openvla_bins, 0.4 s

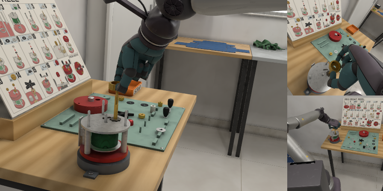R -54 -12 670, -38 89 23, -15 -31 94, 18, tips 17 24 107, 17 68 108, 6 45 63, -10 42 56, -22 42 50. Base. Camera 339, 8 -95 -29

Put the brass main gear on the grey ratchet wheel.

128 135 130 128 128 128 8 128 128 128 128 128 128 128 128 128 128 128 128 128 128 128 128 128 128
